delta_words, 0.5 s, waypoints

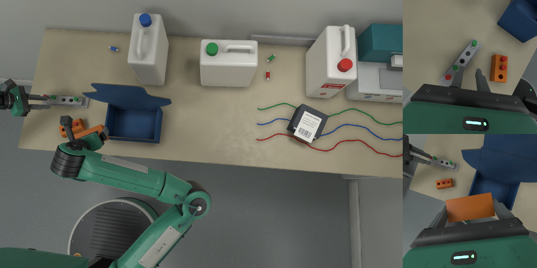R -387 801 155, -18 87 46, 92 -1 39, 99. L -669 965 334, 54 82 21, 38 -1 -92, 29. Base. Camera 1883, -2 98 20, 100 2 0

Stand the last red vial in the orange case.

R right 0 close 14 L left 39 down 1 away 43 tipaway 0 B500500500
